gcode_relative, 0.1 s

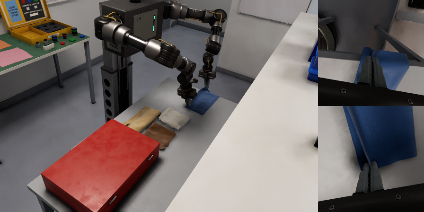R 478 31 29, 16 18 -97, 99 3 16, 2. L 466 300 30, 18 -4 -98, 98 6 18, 2. Base. Camera 1027 -1113 941, -45 66 -60, 80 60 7

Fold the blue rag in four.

T1 G91 G1 X0.0 Y-0.8 Z-0.2 A0.0 B0.0 C0.0 S16.9
T2 G91 G1 X0.0 Y0.0 Z0.0 A0.0 B0.0 C0.0 S17.0
